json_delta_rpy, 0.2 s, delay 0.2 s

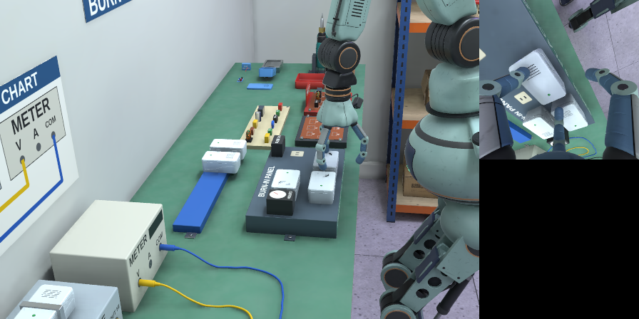R 244 163 97, 0 3 -100, -53 85 3, 95, tips 0 -59 146, 47 27 147, -46 26 147. Base. Camera 137 1471 706, 23 -88 -42, -97 -24 -5

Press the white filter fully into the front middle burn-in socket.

{"arm": {"position": {"x": 0.0, "y": 0.6, "z": -0.1}, "grip": 0.57, "thumb": {"thumb_x": 0.0, "thumb_y": 1.2, "thumb_z": 0.8}}}
